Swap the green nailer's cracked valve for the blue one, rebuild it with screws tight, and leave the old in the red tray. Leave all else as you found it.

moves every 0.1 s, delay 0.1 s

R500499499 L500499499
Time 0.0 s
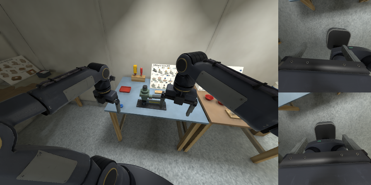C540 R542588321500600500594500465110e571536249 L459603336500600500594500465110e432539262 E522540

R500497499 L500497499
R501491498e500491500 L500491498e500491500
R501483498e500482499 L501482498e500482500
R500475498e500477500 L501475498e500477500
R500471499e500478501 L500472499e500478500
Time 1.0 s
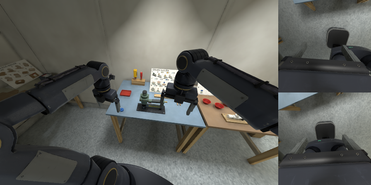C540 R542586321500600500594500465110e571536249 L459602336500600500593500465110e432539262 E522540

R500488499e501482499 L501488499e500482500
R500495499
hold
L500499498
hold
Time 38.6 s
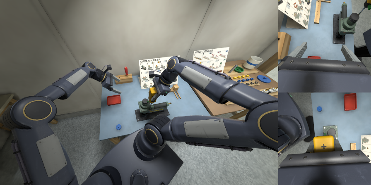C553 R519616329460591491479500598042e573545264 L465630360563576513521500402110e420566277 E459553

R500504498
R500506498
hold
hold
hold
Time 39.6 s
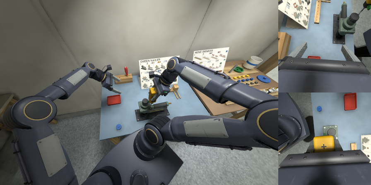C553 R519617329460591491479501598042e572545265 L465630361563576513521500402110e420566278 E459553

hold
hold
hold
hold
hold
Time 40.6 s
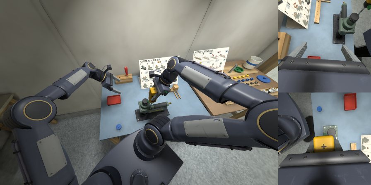C553 R519616329460591491479501598042e572545265 L465630361563576513521500402110e420566278 E459553

hold
hold
R499507498
hold
hold
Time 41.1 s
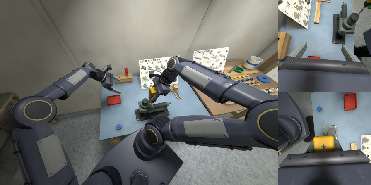C553 R519616329460591491479501598042e572545265 L465630361563576513521500402110e420566278 E459553

R499507498
hold
hold
hold
hold
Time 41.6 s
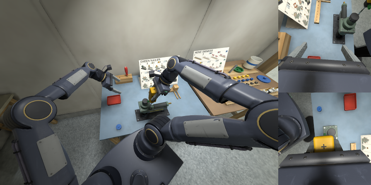C553 R519616329460591491479501598042e572545265 L465630361563576513521500402110e420566278 E459553

R500502498 L505500496500500503478e509494499
R500497498e498500497 L512501492499500506500
R500490498 L524501486498500510500
R501484499 L532502481498500513500
R509481503 L538503478497500516500
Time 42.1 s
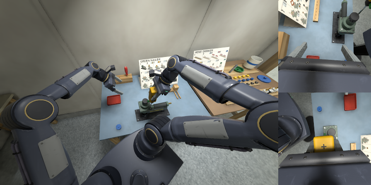C553 R519613329460591491479501598042e572545263 L472631357555583511521500402100e429559275 E459553

R518481509 L539503477497500517500
R530485517 L539503477497500518500
R539492523 L539503476497500518500
R545498525 L540503476496500517500
R545501525 L538502477496500517500
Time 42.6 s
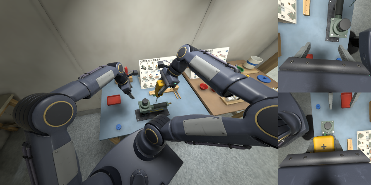C553 R530607336459591491479501598042e571544266 L491632347530595507521500402088e448552273 E459553

R544501524 L537502478497500517500
R541501523 L535501479498500515500
R530501517 L526501484498500511500
R519500511 L517500489498500507500
R508499504 L507500494499500504500
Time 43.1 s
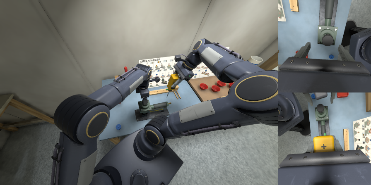C553 R552608349459591491479501598042e566540279 L510633337502600501521500402088e471554270 E459553

hold
hold
hold
hold
hold
R500498499
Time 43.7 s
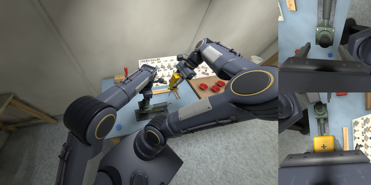C553 R554608350460591491479500598042e566539279 L511633336500600500521500402088e473555270 E459553

L499500499
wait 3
L500507499
L500516498
L500525498
L500530498
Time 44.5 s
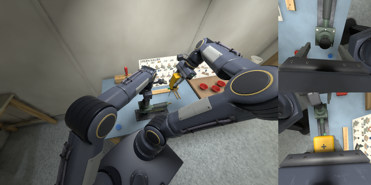C553 R554608350460591491479500598042e566539279 L511637336500600500521500402088e473556271 E459553

L500531499e508510506
L500530499
L500523499
L499515498
L499508498
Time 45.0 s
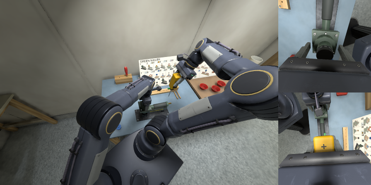C553 R554608350460591491479500598042e566539279 L511652336500600500521500402088e475560274 E459553

hold
hold
L500499499500500500460
L500499499500500500460
L500499499500500500460
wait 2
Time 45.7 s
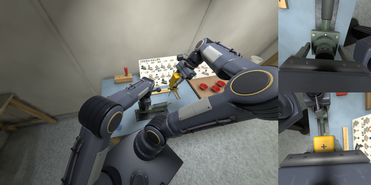C553 R554608350460591491479500598042e566539279 L511654336500600500521500402080e476561275 E459553

L499499499501500500460
L499499499501500500490
L499499499500500500490
L500499499500500500490
L500497499
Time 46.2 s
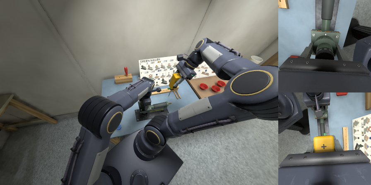C553 R553608350460591491479500598042e566539279 L511654336500600500521500402068e476561275 E459553

L500494499
L499492499
L499493499
L500495499
L500497499
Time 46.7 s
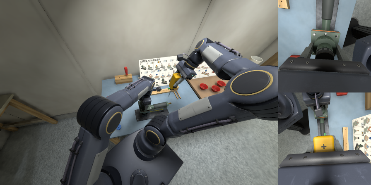C553 R554608350460591491479500598042e566539279 L511652336500600500521500402068e475560274 E459553

hold
hold
L499491498
L500482498
L500473499
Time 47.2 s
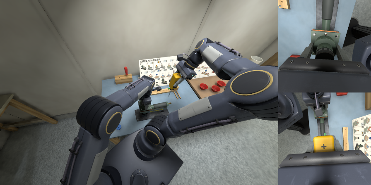C553 R553608350460591491479500598042e566539279 L511650336500600500521500402068e475559273 E459553

L498470499
L490471498
L479475497500499500500
L464488496
L452501496
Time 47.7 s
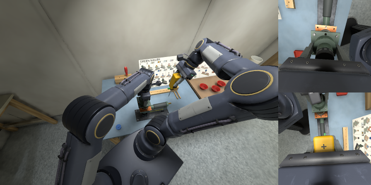C553 R553608350460591491479500598042e566539279 L506636335500600500522500402068e468552269 E459553

L450519495
L457532495500501500500
L466543495
L473548495500501500500
L479552495e497516517
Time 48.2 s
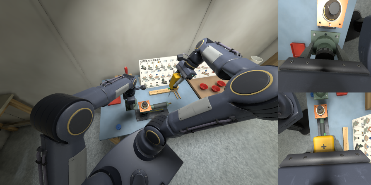C553 R554608350460591491479500598042e566539279 L485649333500600500521500402068e459551270 E459553

L482553496e501520519
L484553497500499500500
L485552497
L487549497
L491542497
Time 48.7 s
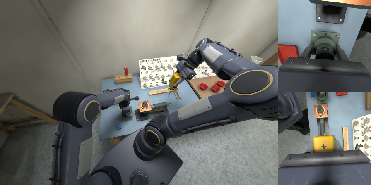C553 R554608350460591491479500598042e566539279 L476677332500600499521499402068e457562281 E459553

L496526498
L499514499
L500506499
L499505499
L499505499
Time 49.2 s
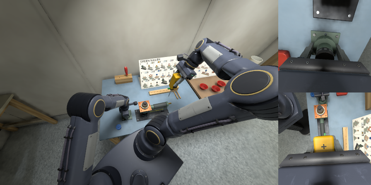C553 R554608350460591491479500598042e566539279 L473691332500600500521500402068e457571286 E459553

L500504499
L500502498
L500500498
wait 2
L500501499500500500520
hold
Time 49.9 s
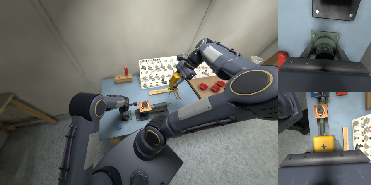C553 R554608350460591491479500598042e566539279 L473693332500600500521500402068e457572287 E459553

hold
hold
hold
hold
L500495498
L500489498
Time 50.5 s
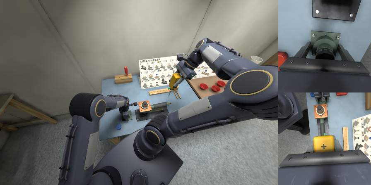C553 R554608350460591491479501598042e566539279 L473694332500600499521499402088e457572287 E459553

L500478499
L500467499
L502458499501499498472
L507455499501498496500
L516455500502496492500
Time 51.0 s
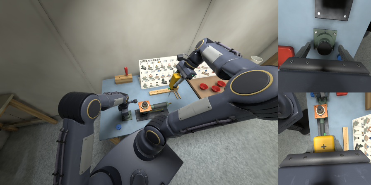C553 R554608350460591491479501598042e566539279 L474678332502600501522500403088e454561280 E459553

L526456501503494488500e490478482
L532458501504493486500
L536458501504493485500
L538462502504493485500
L540464503505493486500
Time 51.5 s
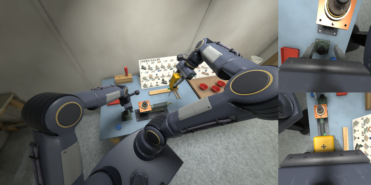C553 R554608350460591491479500598042e566539279 L487658333521597507532500405060e450552272 E459553

L543467504505493486500
L544470504505493486500
L538476504505493488500
L526484502504495492500
L514491501
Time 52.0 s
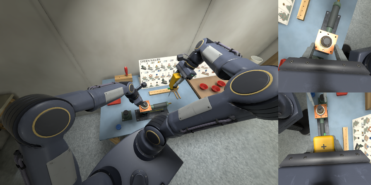C553 R554608350460591491479500598042e566539279 L510642336543588521545500411060e450548267 E459553

L505496500501499498500
hold
L499499499
hold
L500503499
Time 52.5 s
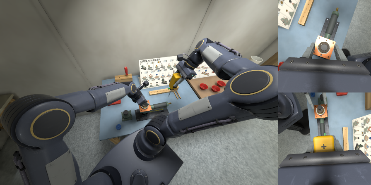C553 R554608350460591491479500598042e566539279 L512640336545587523546500411060e450547267 E459553

L500510499
L499517499
L499523499
L499523498
L500518498
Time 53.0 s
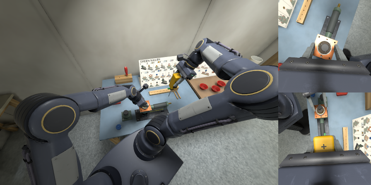C553 R554608350460591491479500598042e566539279 L512649336544587522546499411060e450551271 E459553

L500510498
hold
L499500499
hold
L500499499501500500460
L500499499501500500460
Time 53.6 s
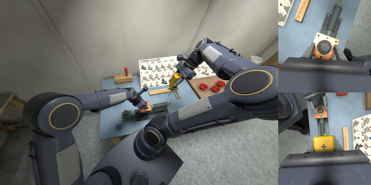C553 R554608350460591491479500598042e566539279 L512652336545587523546500411060e450553273 E459553

L500499499500500500460
hold
L500500498500500500460
L500500498500500500490
L500499498500500500490
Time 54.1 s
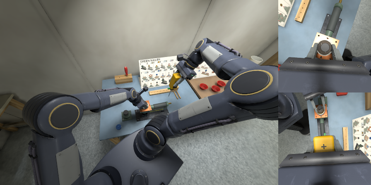C553 R554608350460591491479500598042e566539279 L512652336544587523546500411042e450552273 E459553

L500500499500500500490
hold
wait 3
L499494499
L499489499
L497483500
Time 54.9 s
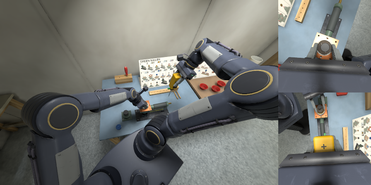C553 R554608350460591491479501598042e566539279 L512650336544587523546500411042e450552272 E459553

L491481503
L478485510
L464493516e480503502
L456504520e476509508
L454513521e474514512
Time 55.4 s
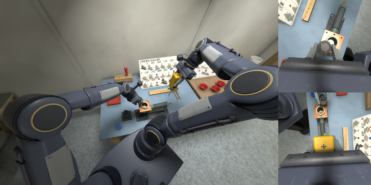C553 R554608350460591491479500598042e566539279 L501645342545587523546500411042e444550270 E459553

L453519522e474519515
L453521522
L453522522
L455521521
L455522521
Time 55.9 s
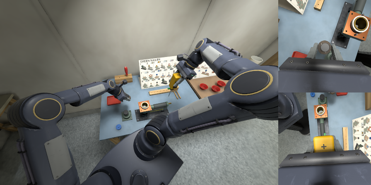C553 R554608350460591491479500598042e566539279 L477655353545587523546500411042e430560277 E459553

L455522521
L455522522
L454523522
L456523521
L457526520
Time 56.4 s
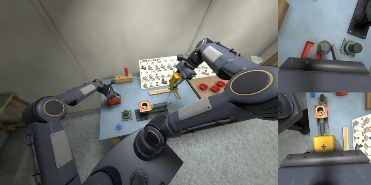C553 R554608350460591491479500598042e567539279 L453667365545587523546500411042e419576283 E459553

L464528517
L474528512
L486521506
L495514501
L500505499
